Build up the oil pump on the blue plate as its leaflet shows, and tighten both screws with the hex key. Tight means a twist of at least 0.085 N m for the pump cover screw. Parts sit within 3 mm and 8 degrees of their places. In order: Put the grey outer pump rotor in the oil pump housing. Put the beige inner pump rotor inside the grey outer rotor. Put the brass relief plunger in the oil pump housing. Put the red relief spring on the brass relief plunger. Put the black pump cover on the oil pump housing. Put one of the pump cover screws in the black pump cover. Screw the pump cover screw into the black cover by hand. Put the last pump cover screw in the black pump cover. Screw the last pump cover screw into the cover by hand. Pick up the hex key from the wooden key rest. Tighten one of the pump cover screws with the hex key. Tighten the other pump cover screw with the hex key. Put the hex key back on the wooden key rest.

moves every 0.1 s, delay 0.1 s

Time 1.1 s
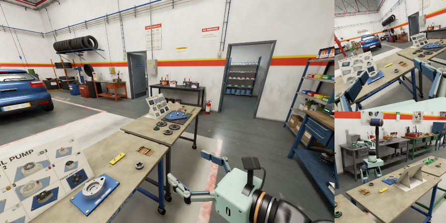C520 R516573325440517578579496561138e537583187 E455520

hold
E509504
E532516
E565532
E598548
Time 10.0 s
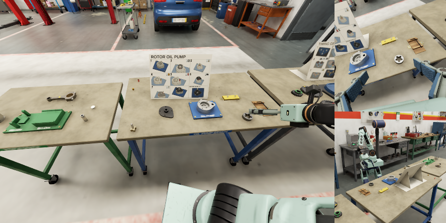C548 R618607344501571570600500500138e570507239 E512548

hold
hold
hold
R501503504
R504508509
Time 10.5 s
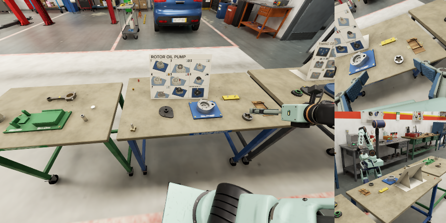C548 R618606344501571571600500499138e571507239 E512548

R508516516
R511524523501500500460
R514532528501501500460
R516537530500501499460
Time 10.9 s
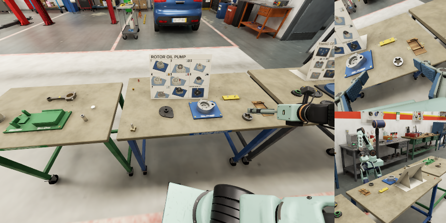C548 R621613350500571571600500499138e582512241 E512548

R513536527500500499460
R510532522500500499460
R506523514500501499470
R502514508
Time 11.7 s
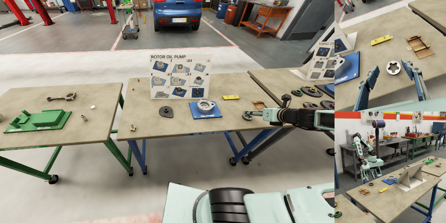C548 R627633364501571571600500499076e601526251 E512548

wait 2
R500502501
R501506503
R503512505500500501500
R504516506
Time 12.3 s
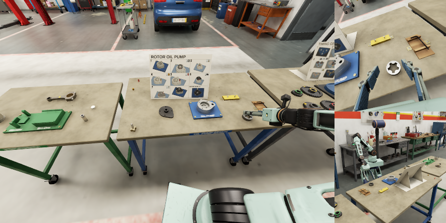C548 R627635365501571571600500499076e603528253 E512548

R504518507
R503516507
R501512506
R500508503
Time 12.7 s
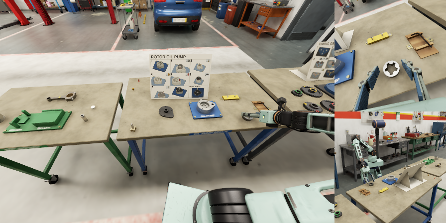C548 R629642367500571570600500499076e608534255 E512548

R500504501
hold
hold
R500500500501500500474
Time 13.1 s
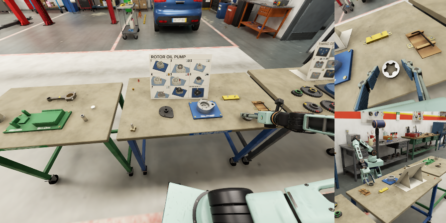C548 R629644368501571570600500499076e609535255 E512548

hold
hold
hold
R500500500
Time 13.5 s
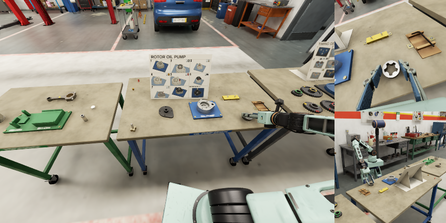C548 R629644368501570571600500499057e610536255 E512548

hold
R500500500500501500492
hold
hold
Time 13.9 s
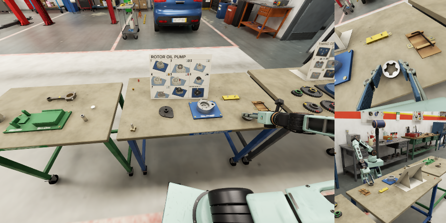C548 R629644368501570571600500498057e610536254 E512548

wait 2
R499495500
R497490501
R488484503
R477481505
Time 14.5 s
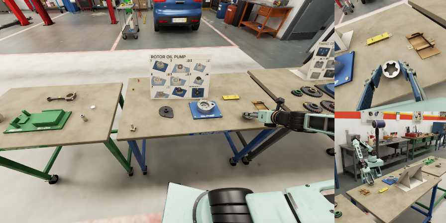C548 R626640369501570571600501498057e607533255 E512548

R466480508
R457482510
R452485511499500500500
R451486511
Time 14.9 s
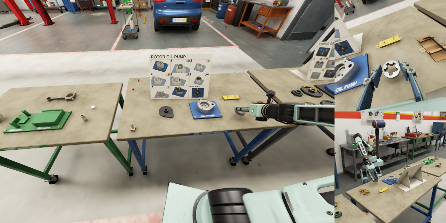C548 R612633372502570571600500497057e601527256 E512548

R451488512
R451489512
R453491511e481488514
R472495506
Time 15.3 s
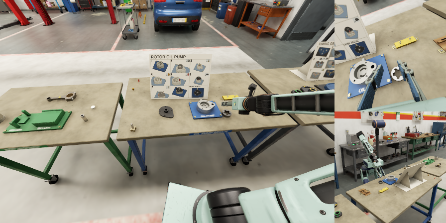C548 R591627377502571571600500497049e593520261 E512548

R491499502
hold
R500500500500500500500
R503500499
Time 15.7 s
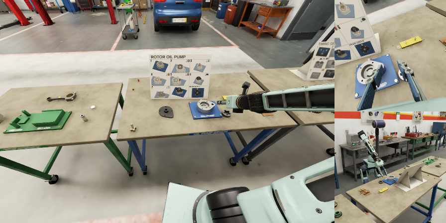C548 R586627378502571571600500497049e589518264 E512548

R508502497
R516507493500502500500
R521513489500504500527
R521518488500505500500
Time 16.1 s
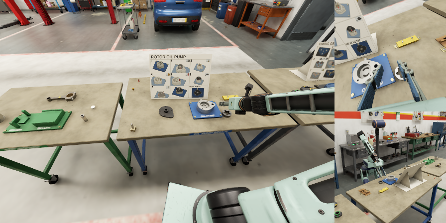C548 R591629376504571570600500495049e591519262 E512548

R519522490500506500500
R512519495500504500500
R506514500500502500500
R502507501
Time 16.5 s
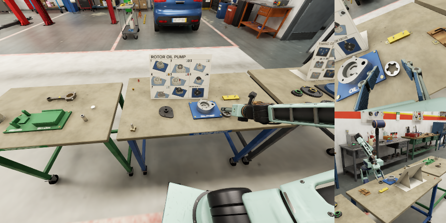C548 R597637373508571570599500489076e601527260 E512548

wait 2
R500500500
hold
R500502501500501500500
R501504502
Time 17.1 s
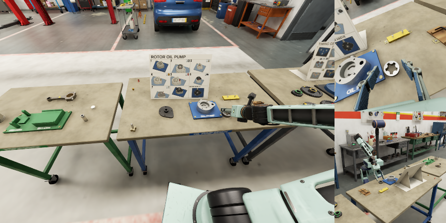C548 R597638373508571570599500489076e602528260 E512548

R501508504
R500511505500501500500
R500511504
R500507503501501500500
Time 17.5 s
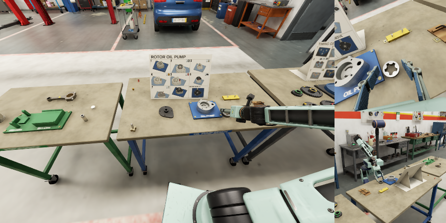C548 R598642375509571570599500487076e605532263 E512548

R500503502
hold
hold
R500500500
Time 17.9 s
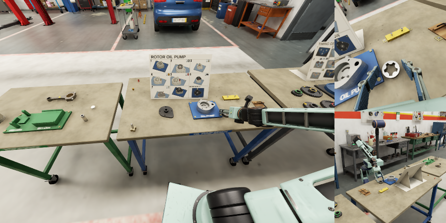C548 R598644375510570570599500486076e607535263 E512548

R500500500500500500474
hold
hold
hold
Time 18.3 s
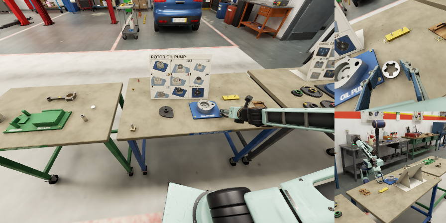C548 R597644375510570570599500486057e607535263 E512548

hold
hold
R501501500499500500492
hold
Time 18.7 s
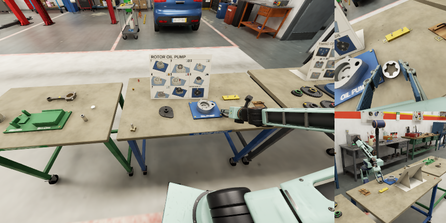C548 R597644375510571570599500486057e607534264 E512548

hold
hold
hold
R500496500
R500490500
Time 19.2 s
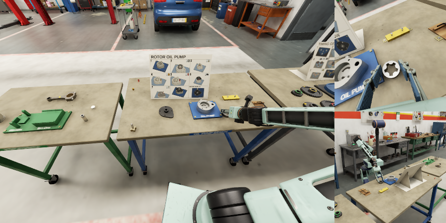C548 R598644375510571570599500486057e606533263 E512548

R496480501
R492471502501499500500
R482466504500498500500
R472466506500498500500
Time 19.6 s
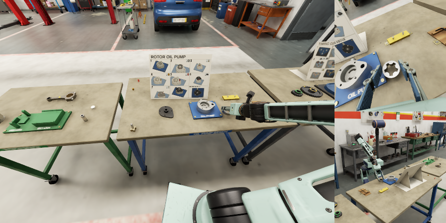C548 R595634376509571570599500487057e596523263 E512548

R460473510500497500500
R455482512500497500500
R453490513501497500500
R454496512501497500500
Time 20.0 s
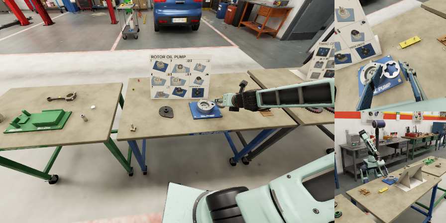C548 R581624380507571570600500490057e584515266 E512548

R460502510
R469507508500498500500
R482510505
R492509502
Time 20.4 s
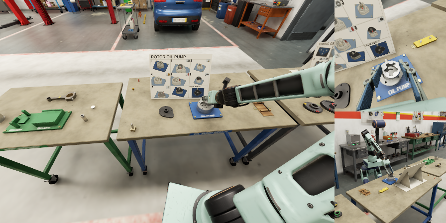C548 R564625384505570571600500493057e582515273 E512548

R498505500
hold
hold
R500500500
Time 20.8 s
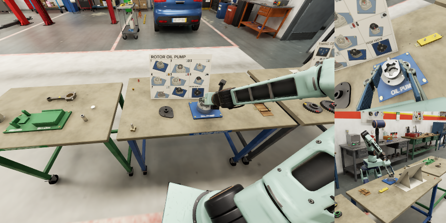C548 R562627385504570571600500494057e584518276 E512548

R500502500
R501504501500500501500
R501505501
R501505500
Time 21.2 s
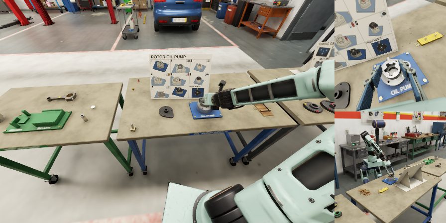C548 R562629385504570571600501494057e585519276 E512548

R500505500
R500505500
R500505500
R500506500
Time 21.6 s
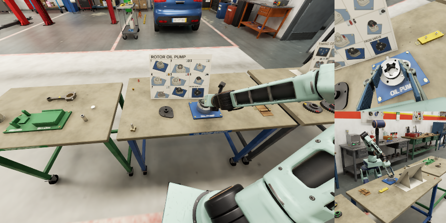C548 R562631385504570571600501494057e588522278 E512548

R500507500
R500505501
R500500501
hold
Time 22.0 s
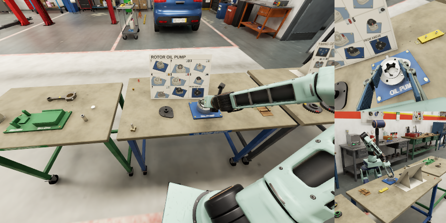C548 R562632385504570571600501494057e589522278 E512548

hold
hold
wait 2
R500501502500500500510
hold
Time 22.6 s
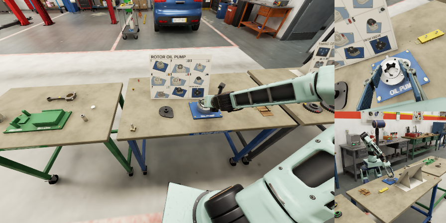C548 R562632385504570571600501494057e589522278 E512548

hold
hold
hold
hold
R500495500
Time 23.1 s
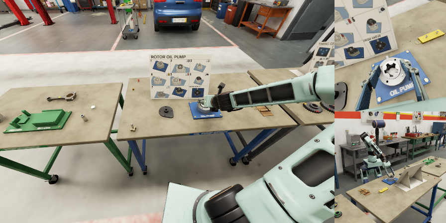C548 R562632385504570571600501494067e589522279 E512548

R500491500
R501489502
R501489505500500500460
R501492509500500500460
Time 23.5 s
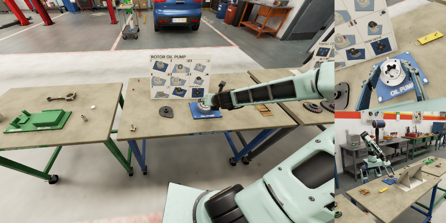C548 R562629386504570571600501494067e586520277 E512548

R501497511500500500460
R501502509500500500460
R501504505500500501460
R501503503501500500468
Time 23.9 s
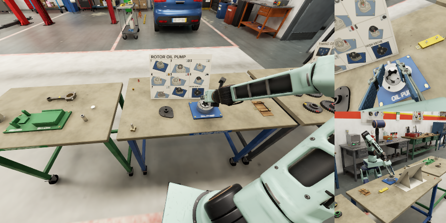C548 R562628389504571571600501494032e584519279 E512548

hold
R499501500500500500500
hold
R500500500
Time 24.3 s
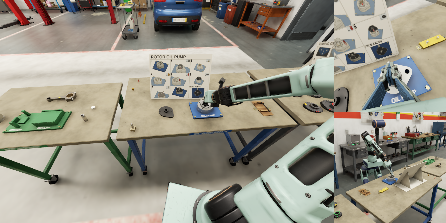C548 R563629390503570571600501494000e585520280 E512548

hold
R500502500
R500504500
R500506500
R500506500
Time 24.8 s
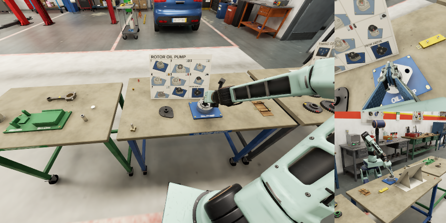C548 R563630390504570571600501494000e587521281 E512548

R500506500
R500508500
R500510500
R500509500
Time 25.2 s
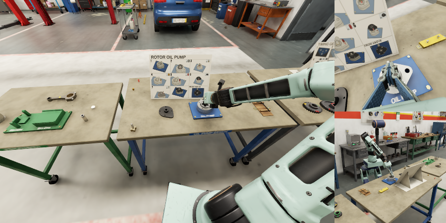C548 R563632390504570571600501494000e589524282 E512548

hold
hold
hold
R500494500
